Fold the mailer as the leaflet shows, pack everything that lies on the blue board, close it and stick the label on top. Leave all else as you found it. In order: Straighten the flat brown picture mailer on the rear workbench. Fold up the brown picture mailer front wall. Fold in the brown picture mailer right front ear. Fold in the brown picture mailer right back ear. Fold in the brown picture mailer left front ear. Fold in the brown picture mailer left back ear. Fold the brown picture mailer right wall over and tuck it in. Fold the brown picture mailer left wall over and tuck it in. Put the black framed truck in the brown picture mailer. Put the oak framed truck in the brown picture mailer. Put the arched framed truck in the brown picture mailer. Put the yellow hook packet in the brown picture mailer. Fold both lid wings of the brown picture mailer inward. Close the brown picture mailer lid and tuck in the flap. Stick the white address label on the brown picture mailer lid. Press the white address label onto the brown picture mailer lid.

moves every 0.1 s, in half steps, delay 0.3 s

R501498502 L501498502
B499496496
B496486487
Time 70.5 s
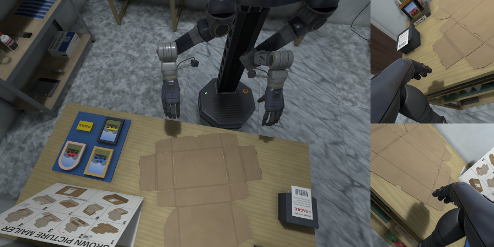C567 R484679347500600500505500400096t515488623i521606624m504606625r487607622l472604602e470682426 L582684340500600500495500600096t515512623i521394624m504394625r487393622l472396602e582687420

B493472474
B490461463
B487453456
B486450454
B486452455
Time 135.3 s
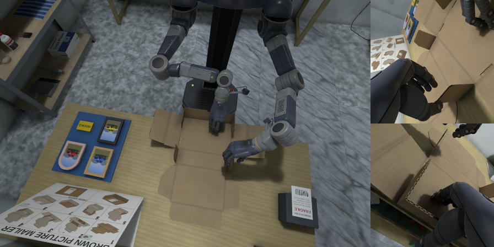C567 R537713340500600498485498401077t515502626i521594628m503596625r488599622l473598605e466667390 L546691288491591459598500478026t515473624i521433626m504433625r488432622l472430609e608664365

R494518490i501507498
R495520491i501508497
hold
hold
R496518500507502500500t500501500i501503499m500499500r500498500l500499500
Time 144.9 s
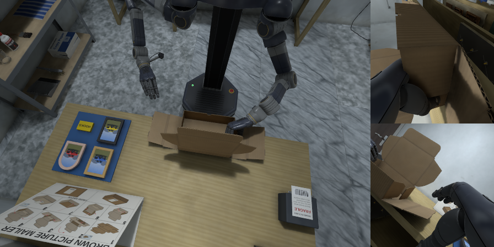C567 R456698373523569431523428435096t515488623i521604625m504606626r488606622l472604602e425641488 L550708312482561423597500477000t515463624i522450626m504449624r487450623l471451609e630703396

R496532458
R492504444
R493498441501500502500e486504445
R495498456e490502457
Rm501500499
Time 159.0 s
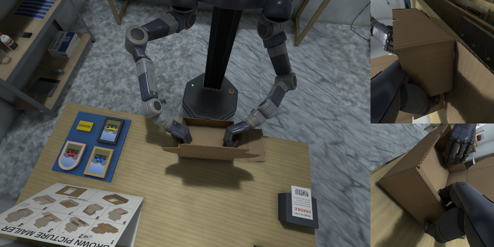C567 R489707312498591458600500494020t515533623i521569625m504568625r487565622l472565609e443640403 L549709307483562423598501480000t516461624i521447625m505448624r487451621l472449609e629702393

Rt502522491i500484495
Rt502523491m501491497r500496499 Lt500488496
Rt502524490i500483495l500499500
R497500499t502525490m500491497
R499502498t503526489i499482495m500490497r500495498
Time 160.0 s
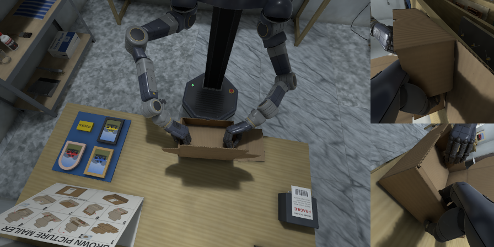C567 R488707312497591458600500494014t516535623i522565625m504564624r487562621l472564609e443640403 L548709307483561423598501479000t515461624i521447625m505448624r487451621l472449609e629702393

R511504503t501500500i500501500m500501500r500501500
R513504502t500499500i500502500m500502500r500502500l500502500
R511504503t500502500i500501500m500501500r500501500l500501500
R511504503t500502499i500501500m500502500r500502500l500502500
R508506502i500501500
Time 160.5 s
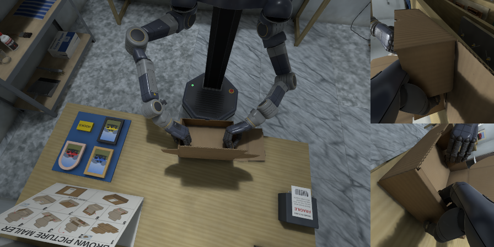C567 R489708312497591458600500493017t515532624i522565625m504564624r487562621l472564609e444640402 L548709307484561423598501480000t515461624i521447625m505448624r487451621l472449609e629702393

Rt501505498 Lr501504498
R504504502t500501500i500502500m500500501r500501501l500501500
R501502502t501508499i499497500r500499501l500499500
R499500503t502519495i499490498m500497499
R497498502t504531488i499484495m500493497
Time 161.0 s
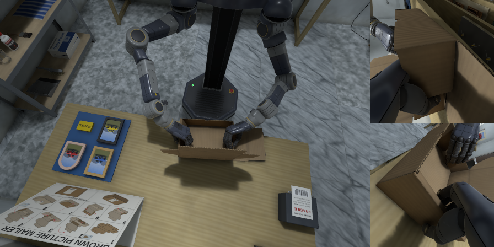C567 R490709312497591458600500493024t515528624i521568625m504566624r487565621l472566609e444641402 L548709307484562423598501480000t515461624i521447625m505448624r487451621l472449609e629702393

R498496501t504532486i500484495m500493497
R499496503t504530486i500483494m500492497r500498500l500499500
R498494504t504528488
Ri499483494m500492498l500499500
Ri499483494m500492498r500494498l500498500
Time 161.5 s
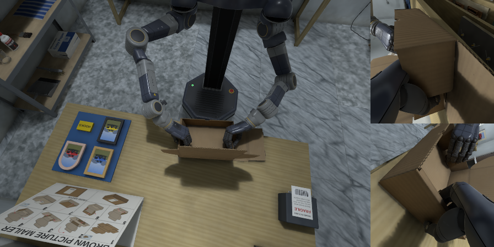C567 R488709312497591458600500493014t515535623i521565624m504564624r487564622l472565609e443641403 L548709307484561423598500480000t515461624i521447625m505448624r488451621l472449609e629702393

R501494502t503526488m500492498
R504490502
R505492501t504524489i499487496m500493498r501495499l500498500
hold
Rt504525488i499486495l500498500 L498510501497500499500
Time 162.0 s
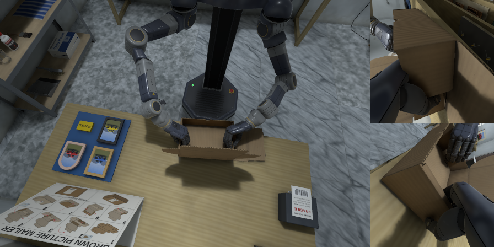C567 R487708312497591458600500494004t515540622i522559623m504560623r487560621l472563609e443640403 L548709307483561423598501480000t515461624i521447625m505448624r488451621l472449609e629702394

Rm501493497r500495498
hold
hold
R503504501485500502500t503523489i498488495m500494497 L501508502
R503512501471500501500t503519492i498491496m500496498 L501506502
R502514503466500502500t502516494i499492497r501496499 L498506501
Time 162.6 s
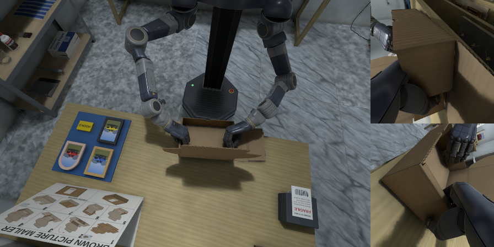C567 R488707312497591458600500494004t515540622i522558624m504559624r487559621l472561609e443640403 L548709307484561423598500480000t515461624i521447625m505449624r488451621l472449609e629702393

R501514502466500502500t502513495i500494498m500497499
R502510499466500502500t502512496
R500510500468500501500t502511496i500495499m500498499
R498508501479500501500t502510497i500496499
R498510501t500511496
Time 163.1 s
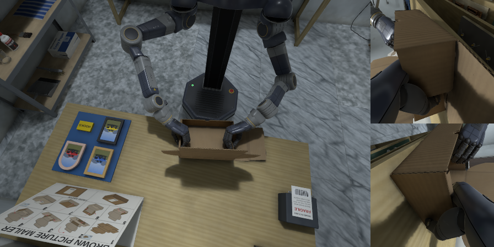C567 R488710311496575434600500494005t515539623i521558624m504560624r488559622l472560609e435646411 L548709307484561423598500480000t515461624i521447625m505448624r488451621l472449609e629702393

Rt498511496m500497499l501499500
hold
R498512501t498510497
R497520502492500502500l500499500
R497528502491500501500t498510497
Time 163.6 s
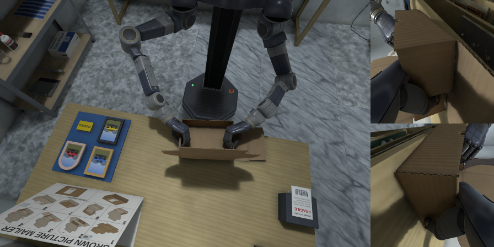C567 R488709311495570429600500493005t517539623i521559624m504559624r488559622l472560609e433648413 L548709307484561423598500480000t515461624i521447625m505448624r488451621l472449609e628702393

R494536501491498501500t500512496m500498500r500498499
R492542502
R492542502
R492542502490496503500
Rr500498499
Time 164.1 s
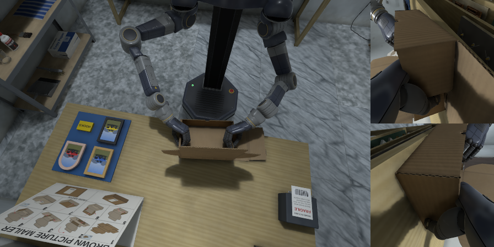C567 R488710311495570429600499492005t515538623i521558624m504559624r488559622l472560609e433648413 L549709307485562423598500480000t515461624i521447625m505448624r488451621l472449609e628702393

R492538502
R496530500
R498520501
R498518501
hold
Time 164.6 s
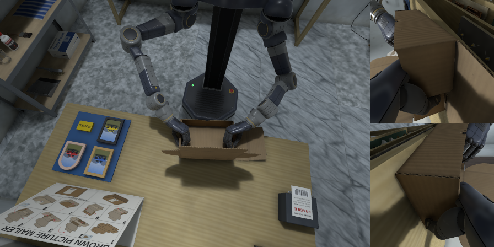C567 R488710311494571429600500492005t515539623i521559624m504560625r487560621l472560609e434648412 L549709307485562423598500480000t515461624i521447625m505448624r488451621l472449609e628702393

hold
Rt502516493i499493498m500497498l500498500 Lt500494499i500503499m500501500r500502499
Rt502517493m500496498 Lt499500500i500501500m500501500r500501500
Rt502518493i499492498 Lt500501500i500498500m500498500r500498500l500498500
Lt500503500i500497500m500497500r500497500l500497500
Lt500503500i500496500m500495500r500496500l500495500
Lt500508500i500491500m500491501r501493500l500488500
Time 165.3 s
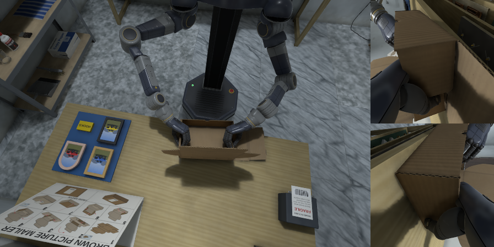C567 R488710311494570429600500492005t515539623i521558624m504559624r487560621l472559610e433648412 L548709307484562423598500480001t515463624i521446625m505448624r487451622l472449609e628702393

Lt500511500i500488500m500487501r501488500l500484500
Lt500509500r500485500
Lt500505500m500493500r499488500l500492500
hold
hold
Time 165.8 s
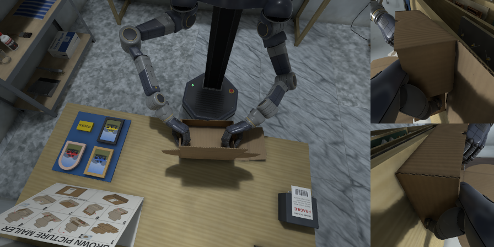C567 R488710311494570429600500492004t515539623i521558625m504559624r487560621l472559610e433647412 L548709307484561423598500480022t515472624i521435625m505436625r488440621l472434609e628702393

hold
L501486502t500507500i500492500m500492500r500492500l500492500
L501450506t500511500i500488500m500488500r500488500l501490500
L501416509498500504500l501491500e515464475
L504402511500498504500t500506500l500495500
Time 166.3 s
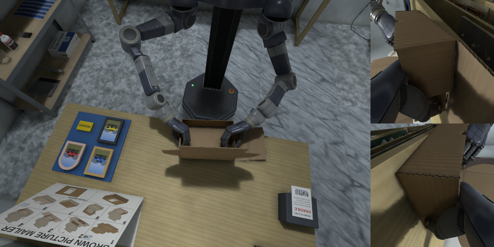C567 R488710311494570429600500492004t515539623i521558625m504559624r487560621l472559610e433647412 L548709307484561423598500480029t515475624i521431625m504431625r487431621l472429609e628702393

L515420517503492510500t500505500i500496500m500496500r500496500l500495500
L526456528508486521500t500512500i500489500m500489500r500489500l500491499
L536486537511482526500t500519500i500481500m500481500r500484500l500486496
L538502540512480528500t500520499i500481500m500479500r500478500l500485495
L538510540512478528500t500516498i500488499m500484500l500488495
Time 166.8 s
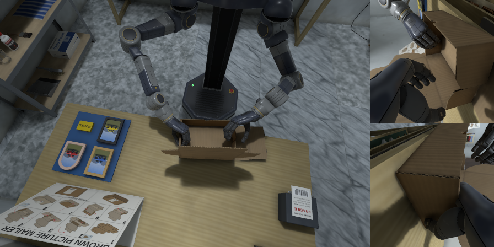C567 R488710311495570429600500493004t515539623i521558625m504559624r487560621l472559610e433648413 L551689311483561423598506484055t515488624i521418625m504418625r487418621l472415610e632695389

L538512540512478528500i500493499
L538512540514480527500l500496498
L538512540514480527500
L538512540513480525500
L538512540511480526500
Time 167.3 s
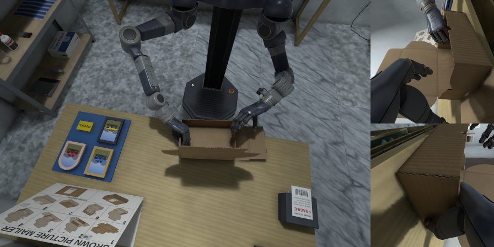C567 R488710311495570429600500493004t515539623i521558625m504559624r487560621l472559610e433648413 L562690322481565426594533505096t515512623i521397625m504394625r487394621l472398603e632709406

L538512540512480528500
L538512540514480527500
L538510540514480527500
L540512539514478527500
L540512539514478527500
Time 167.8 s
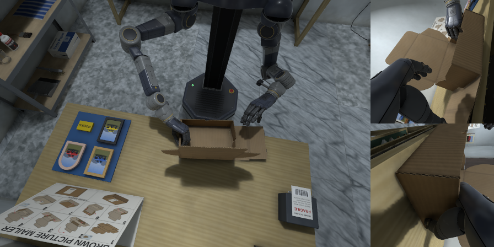C567 R488710311495570429600500493004t515539623i521558625m504559624r487560621l472559610e433648412 L573693334477568430579555527096t515512623i521394624m504393625r487394621l472396602e621722428

L538512540513480525500
L538512540513480525500
L538514540514480527500
L537526538512480528500
L537546534511482526500
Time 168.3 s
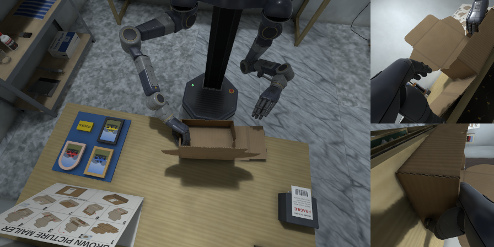C567 R488710311495570429600500493004t515539623i521558625m504559624r487560621l472559610e433648412 L583696345473569433555568548096t515512623i521394624m504393625r487394621l472396602e594727443

L527568521507486519500
L512590504503492510500
L500602493499496503500
L498604489498498501500
L497582479498496501500
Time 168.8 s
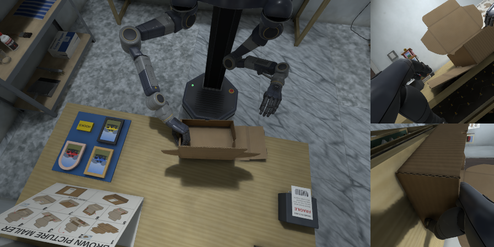C567 R488710311495570429600500493004t515539623i521558625m504559624r487560621l472559610e433648412 L592709353468568434530573561096t515512623i521394624m504393625r487394621l472396602e567720447

L495540461496494500500
L495510449494492501500
L496502446494490501500e528512504
L496502458497492502500
L496500481498496501500
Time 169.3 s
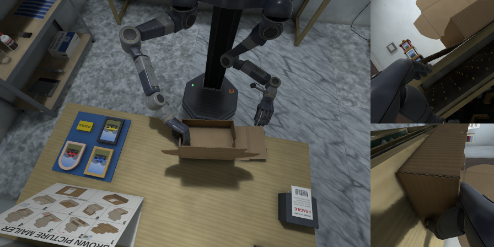C567 R488710311495570429600500493004t515539623i521558625m504559624r487560621l472559610e433648412 L591728345470565430525576560096t515512623i521394624m504393625r487394621l472396602e563718448

hold
hold
hold
hold
hold
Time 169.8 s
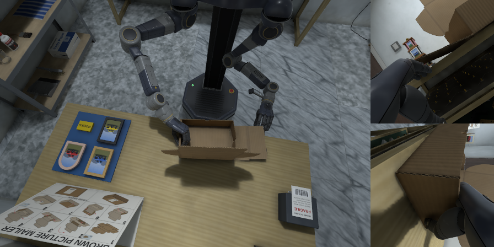C567 R488710311495570429600500493004t515539623i521558625m504559624r487560621l472559610e433648412 L590728339472563428522577559096t515512623i521394624m504393625r487394621l472396602e566719449

L502498499
hold
L502500499
hold
hold
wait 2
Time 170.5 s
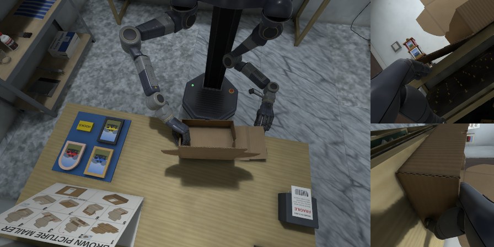C567 R488710311495570429600500493004t515539623i521558625m504559624r487560621l472559610e433648412 L591728339472563428522577559096t515512623i521394624m504393625r487394621l472396602e566720449

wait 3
L500494500500502500500t500497501i500503501m500503500r500502500l500502501
L505470497505514497500t500499500i500500501m500501500r501500500l499500500
L509442495509524495500l500499500
L506432494509526495500t500501500r500499500
L498432492506528499500t500500501i500501501m500501500r500501500l500501501
L486436485503530501500
L478440478498534501500t500497501i500502501m500503500r500503500l500501501
L472446473497538502500
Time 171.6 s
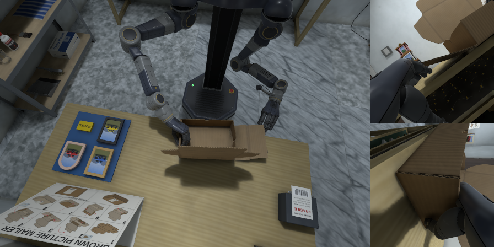C567 R488710311495570429600500493004t515539623i521558625m504559624r487560621l472559610e433648412 L592718338464568436533574559096t515511623i521396625m504395625r488394621l472396603e582725446

L469450467497538502500t500497501i500502501m500503500r500503500l500502501
L468458458494534501500
L466466451491532501500i500501500m499500500r500502500e579460425
L464472447490530499500t500494501i500501500m500501500l500499500e561456419
L462474448490528499500t500487502i500504501m500503500r500502500l500499500e540454415
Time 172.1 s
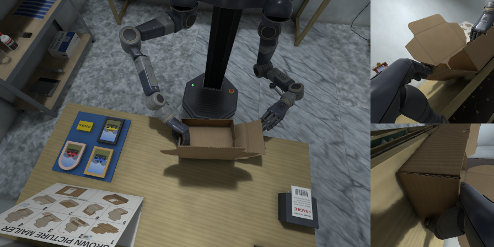C567 R488710311495570428600500493004t515539623i521558625m504559624r487559621l472558610e433648413 L585702332445568451551574545095t515509624i521399626m504398625r488397621l472400604e616724432

L456476450489526502500t500481502i500507501m500505500e521458418
L452482452489526502500m500505500r500503500l500502501
L449488454489524502500t500487500i500505500m500505500
L448488456489522502500t500494499r500504500l500502501
L444494466490520499500t500493499i500502499m500504500
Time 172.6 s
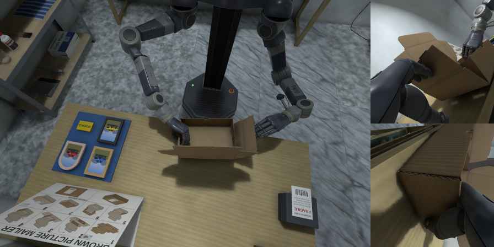C567 R488710311495569428600500493004t515539623i521558625m504559624r488559621l472558609e433649413 L574694319432564464560577522077t515496626i521407627m504402625r488400621l472401605e631712410

L441500475491518496500t500497499i500502499m500504500r500504500l500503501
L440510482490514487500t500516499i500494498m500501500
L443516487490510476500t500515499i500494498m500501500r500505500l500503501
L453520491489504467500t500512499i500492498m500501500l500503501e500468472
L464522494487500463500t500501499i501499499m500504500r500504500l500504502e507470480
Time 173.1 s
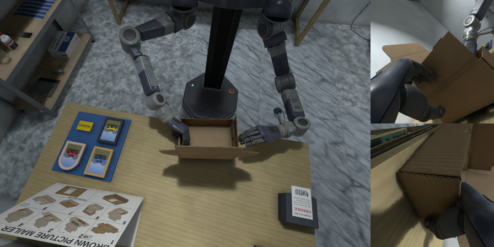C567 R488710311495569428600500493004t515539623i521558625m504559624r488559621l472558609e433648413 L559692309425561473563578501055t515482626i521415627m504409625r488405621l472404607e627702391

L476520496486500464500t500501500i501502501m500501500r500503500e507476484
L483518499488498468500t500493500i500508501m500502500r500505500l500504501e508478486
L487516498491496470500t500486500i500511501m500504500
L492512498492494472500t500485500i500510500r500505500l500505500
L495512499492494475500t501483498i500513499m500507499l500503500
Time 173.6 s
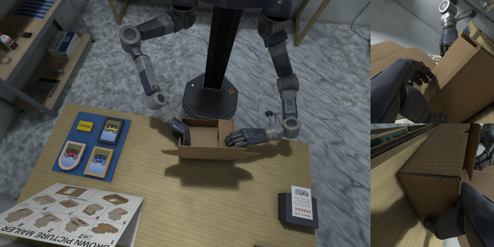C567 R488710311494569428600501492004t515539623i521558624m504559624r488559621l472558610e433647413 L549696306443576469582557490070t515495625i521410625m504411625r488411621l472409609e626694384

L497512499493496476500t500493499i500508499m500504499r500506500l500505500
L496512500496496477500t500498499i500508499m500507499r500507500l500506500
L494510501497496479500i500507500m500506500r500510500l500510500
L497512502498496480500t500499500
L498512501499496482500i500504500
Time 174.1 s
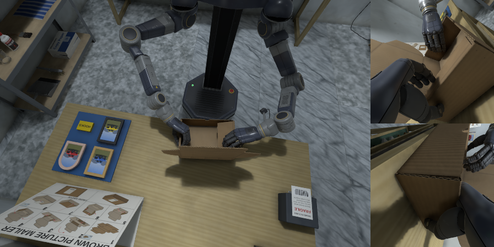C567 R488710311493569428600501492005t515538623i521558624m504559624r487559621l472558610e433647412 L548700306467586460594532490044t515479624i521421625m504418625r488419621l472417609e628688381

L498512501500496484500i500504500
L498512501502498485500
L498514501501498483500
L498514501500496484500
Lt500496499i500504499m500503500r499502500l500501500
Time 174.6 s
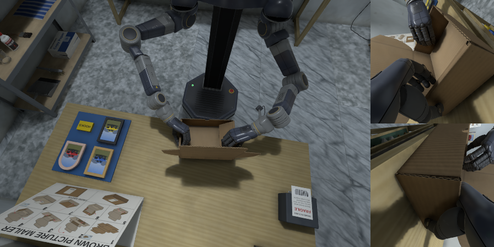C567 R488710311493569428600501492004t515538623i521558624m504559624r487559621l472558610e433647412 L548702306482589458598517493039t515478624i521425625m504424625r488427621l472426609e628684379

Li500505499m500504500r499505500l500504500
L500504500502500499500l500504500
Li500505500m500502500l500504500
Lr500502500
Lt501497500i500505500m500501500
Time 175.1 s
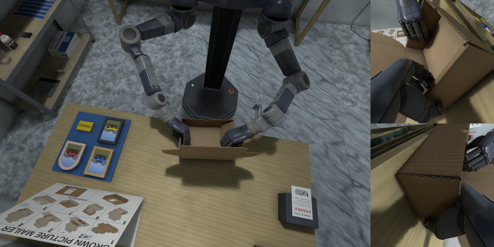C567 R488710311493569428600501492004t515538623i521558624m504559624r487559621l472558610e433647412 L548704306492590458600507495034t515476623i520428625m504427625r487431621l472428609e627682377

Lt501495500i501506499m500502500l500501500
Lt501493499r500501500l500501500
Lt501492499i500507499m500503500r500502500l500502500
L499508505501500497500t501490498i500508499m500503500e504496500
L498524515499498491500i500509499r500502500l500502500e505498501
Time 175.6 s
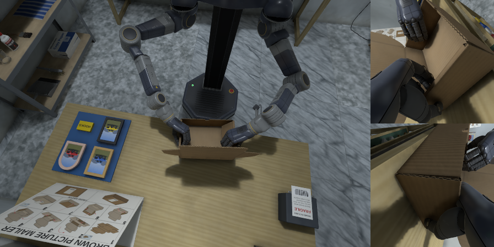C567 R488710311493569428600501492004t515538623i521558624m504559624r487559621l472558610e433647412 L548705306492590458600507495032t515475623i521429625m504429625r487433621l472431609e627682377

L495530519500498488500t502489497i500509498m500502499
L497520514t503487497i500508498m500503499r500502500l500502500
L500508507501500497500t504486497r500502500
L503504505t504485497m500503500
L503504505t505485496i500509498m500503500r500502500l501502500
